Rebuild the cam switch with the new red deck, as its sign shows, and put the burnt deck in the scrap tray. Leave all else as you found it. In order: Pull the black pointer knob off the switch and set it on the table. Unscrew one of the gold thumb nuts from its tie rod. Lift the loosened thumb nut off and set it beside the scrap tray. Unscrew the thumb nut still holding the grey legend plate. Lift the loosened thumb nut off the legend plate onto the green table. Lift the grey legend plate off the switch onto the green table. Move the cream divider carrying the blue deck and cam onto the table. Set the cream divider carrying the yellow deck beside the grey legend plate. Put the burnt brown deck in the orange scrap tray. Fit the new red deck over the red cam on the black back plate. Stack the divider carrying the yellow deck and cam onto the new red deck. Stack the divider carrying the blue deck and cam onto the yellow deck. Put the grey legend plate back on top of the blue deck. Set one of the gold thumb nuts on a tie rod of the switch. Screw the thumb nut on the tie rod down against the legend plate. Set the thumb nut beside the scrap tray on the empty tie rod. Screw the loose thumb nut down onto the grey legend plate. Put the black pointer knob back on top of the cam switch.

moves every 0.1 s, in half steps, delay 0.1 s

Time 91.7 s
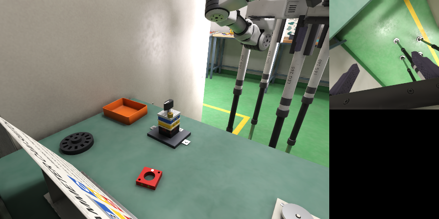C529 R619532402500600499452501588110e551498457

hold
B503502500
B511508500
B521517500
B531525500
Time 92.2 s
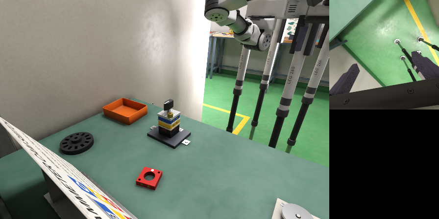C529 R618531399500600499452501588110e550498455

B539531500
B545535500
B549538501
B549539501
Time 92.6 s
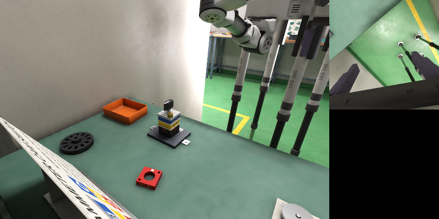C529 R608532375500600499452501588110e540498430

B547537500
B543533500
B536528500
B527522500
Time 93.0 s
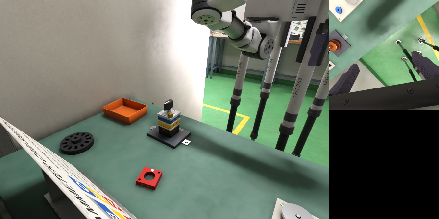C529 R600532355500600499452501588110e532498413

B517514500
B507506500
hold
hold
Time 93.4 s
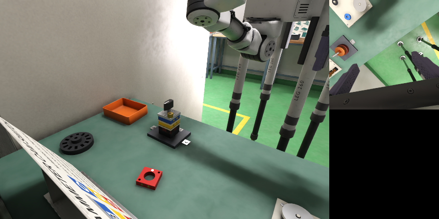C529 R597532348500600499452501588110e528498403

hold
hold
hold
hold
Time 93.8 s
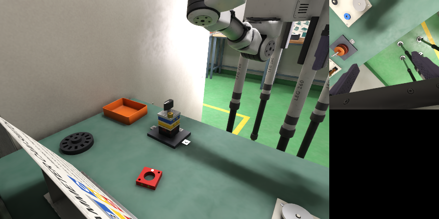C529 R597532348500600499452501588110e528498403

R484504508500498500500
R463508518502494500500
R435514531502492500500
R416518541500490500500
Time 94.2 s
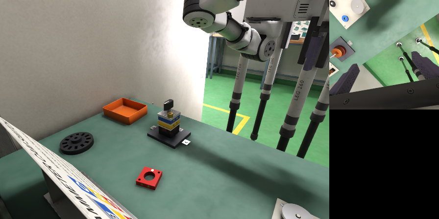C529 R592533351500600500449500586110e526499406

R405518545500488500500e445522590
R405520545500486500500e456508596
R407520545500486500500e462512596
R405520545500488500500e472506598
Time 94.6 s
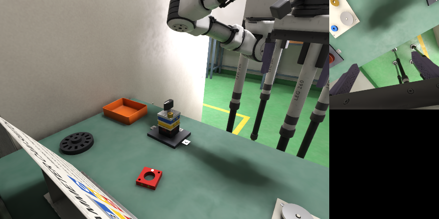C529 R572537360500600500442500581110e515504423

R405520545502488500500e478504600
R407520545502488500500e486498600
R407520545500488500500e490510592
R405518545500488500500e495510589
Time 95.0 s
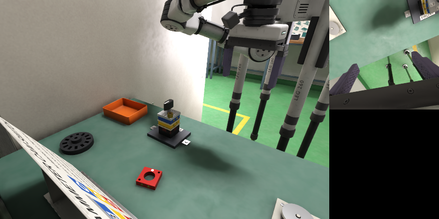C529 R551542369500600500434500576110e510505444

R405520545500488500500e502504585
R405520545500488502500e505504580
R407520545500486502500e511498575
R405520545502486500500e511504566
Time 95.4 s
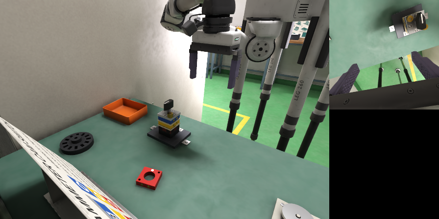C529 R531546378500600499428501569110e509507463

R405520545502488500500e507516555
R410520542500488500500e503530548
R428514534500490500500
R451510523500494502500
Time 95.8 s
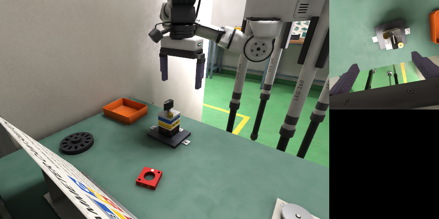C529 R511550387501600500421501562110e511511475

R477506511
R493502504
hold
hold
R497516497502500500460
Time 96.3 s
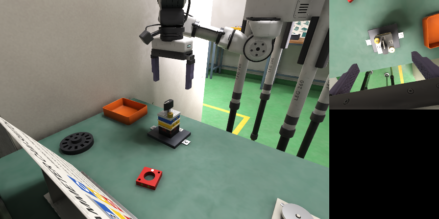C529 R506551389500600500420500561110e511513478

R495534497502500499460
R493554496500502498460
R491564496
R495562497
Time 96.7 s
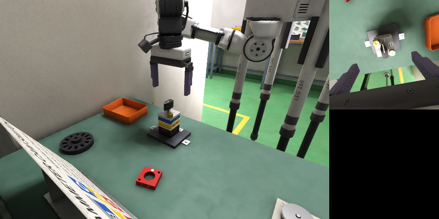C529 R505559389501600500421500561105e510518478

R499552498500500502460
R500536500500500502460
R500522500500500500468
hold
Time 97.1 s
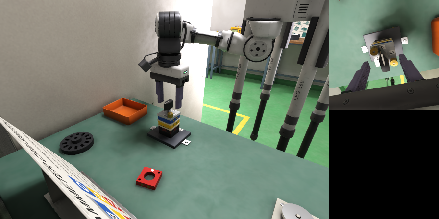C529 R504568388500600500421500561054e509521478

hold
hold
hold
R500500500500500500464
hold
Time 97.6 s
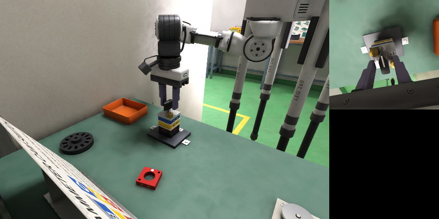C529 R504570388500600500421500561030e509522478

hold
hold
hold
R502494500
R502488500
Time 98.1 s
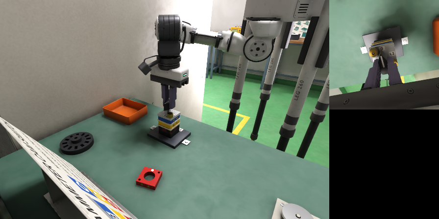C529 R504570388500600500421500561015e509522478

R502482500
R502474500
R500480500
R498484500
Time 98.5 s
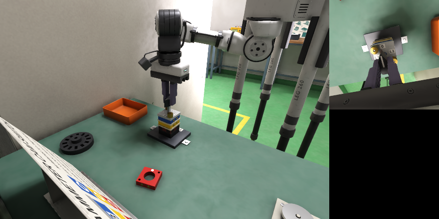C529 R504566388500600500421500561015e509520478

R498490500
R500496500
hold
hold
R515500487
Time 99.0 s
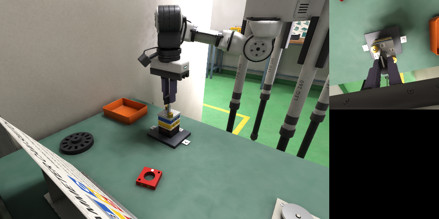C529 R504564388500600500421500561015e509519478

R535500474
R561500453
R580500441
R590500435
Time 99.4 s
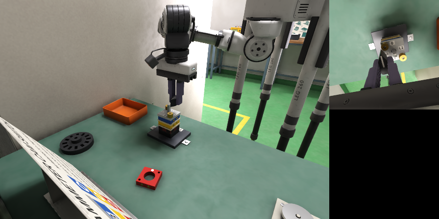C529 R514564381500600500421500561015e508518469

R590502434
R588512433
R586524436
R578544441
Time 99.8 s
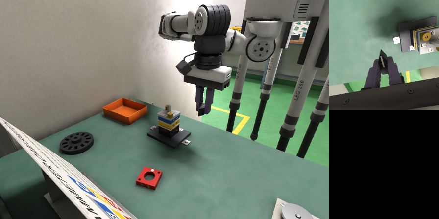C529 R533566368500600501421500561015e506516451

R570562449
R555582460
R540594473
R522592485
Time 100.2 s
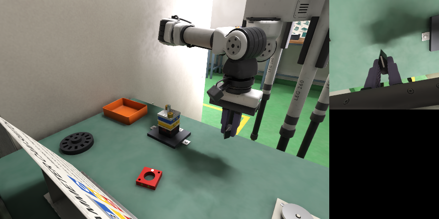C529 R547581358500600501421500561015e506523438

R510580492
R502556499
R500534500
R500518500
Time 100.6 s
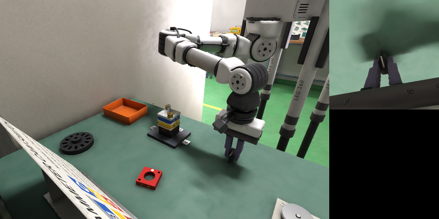C529 R549596356501600500421500561015e506529436

R500510500
hold
hold
R500502500500500500517
hold
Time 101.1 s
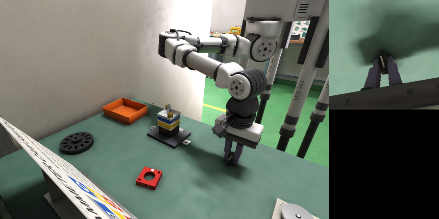C529 R549597356500600500421500561015e506529436

hold
hold
hold
hold
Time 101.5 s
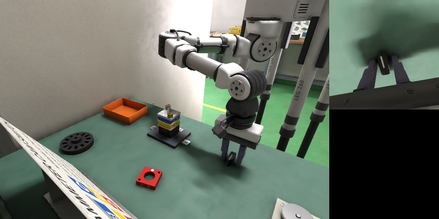C529 R549598356500600500421500561032e506529436

R500494500
R500480500
R500466500
R500456500
R498454501500516500495
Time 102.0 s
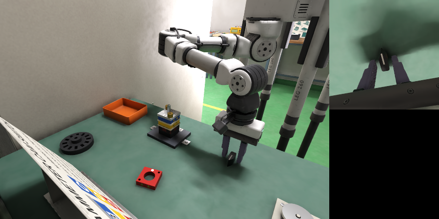C529 R549594356500600500421500561032e506527436

R498454501500542500500
R495450503501570502500
R492442506501596502500
R487440509500610500500
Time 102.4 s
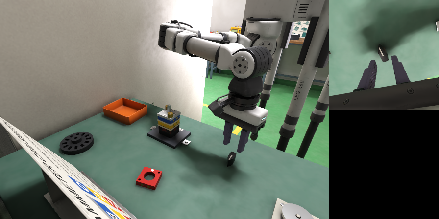C529 R549584357500600500442500581027e507521437

R485446513500614500500
R480452516500614500500
R477458519500614500500
R474462522500614500500
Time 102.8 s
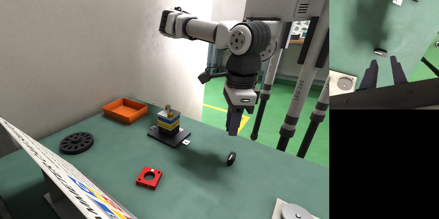C529 R545571360500600500530500595027e509508444

R471468526502614500500e504482536
R468472529502616500500e503490540
R466478531500616502500e500500541
R463480532500614502500e502498544
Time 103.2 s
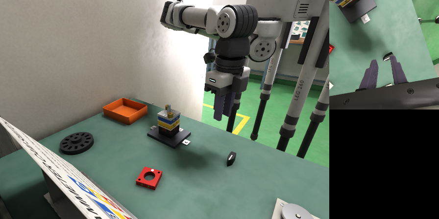C529 R538564365500600500591500540027e509505453

R461484534500614500500e504496544
R458488535502614500500e502502544
R456492537502614500500e508492545
R456494539502614500500e507498547
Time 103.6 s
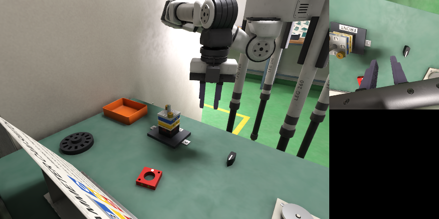C529 R531561372500600500595500469027e510505460

R453496542502614500500e507504549
R453498542500614502500e513492548
R453500542500614502500e513496548
R453500542502614500500e510504544
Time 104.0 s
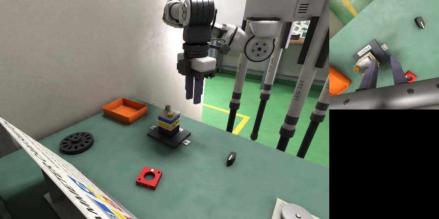C529 R521560380500600500540500408027e512504471

R451500541502614500500e515494541
R451500541502614500500e511502540
R452500544502614500500e511506540
R458510537500604500500e513498532
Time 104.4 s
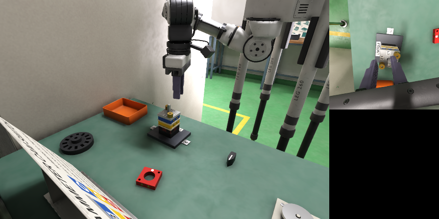C529 R510560389500600500458500409027e514504480

R471522526500584502500e513490522
R484530515501556502500
R494538507502526500500
R498542500
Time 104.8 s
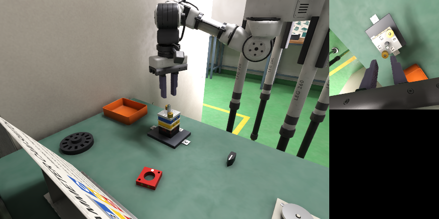C529 R503565395500600500412500453027e516504485

R500542498
R500534500
R502524500
R500514500
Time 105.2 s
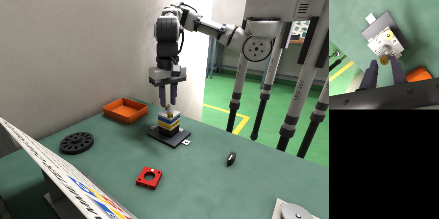C529 R503573395500600501412500453027e515507484

hold
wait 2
R500500500500500500473
hold
hold
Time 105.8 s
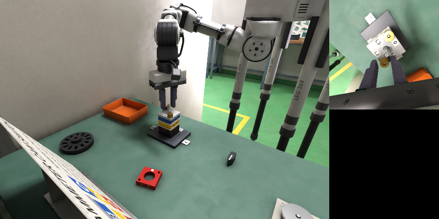C529 R503574395500600501412500453027e515507484

hold
hold
hold
R502498500500474500500
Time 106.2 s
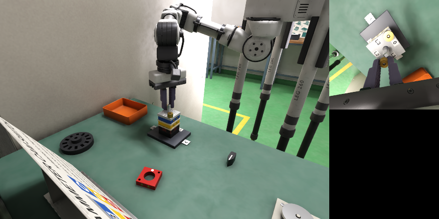C529 R503574395500600501412500453017e515507484

R502498500498426500500
R502496500499390498500
R502496500500378498500e491536504
R502494500500376500500
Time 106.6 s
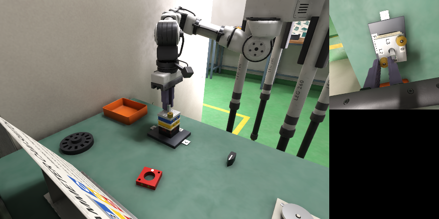C529 R503574395500600500461500408017e513513485

R502494500500376500500
R502494500500378498500
R502494500500378498500
R502494500500376500500
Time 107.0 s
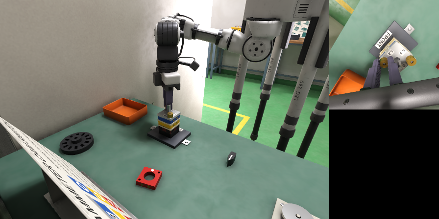C529 R503574395500600500548500412017e512518485

R502494500498376500500e495528497
R502494500499378498500
R502494500500378498500
R502494500500378500500
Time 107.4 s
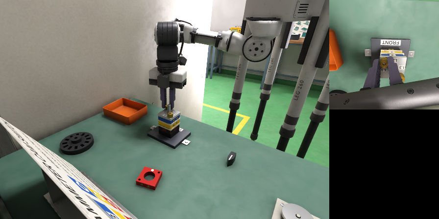C529 R503574395500600500599500483017e511524485

R502494500498378500500
R502494500499376498500e497524497
R502494500500376498500
R502494500500378498500
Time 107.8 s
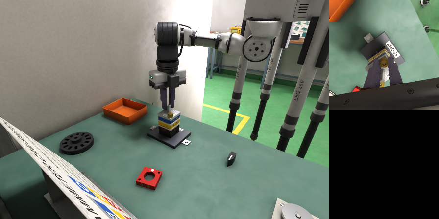C529 R503574395500600500581500558017e511527485

R502494500500378498500e501486502
R502494500500378498500
R502494500500378498500
R502494500500378498500
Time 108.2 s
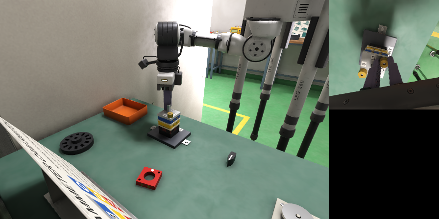C529 R503574395500600500506500600017e511527485

R502494500500378498500
R502494500498378500500
R502494500498376500500
R502494500500404500500
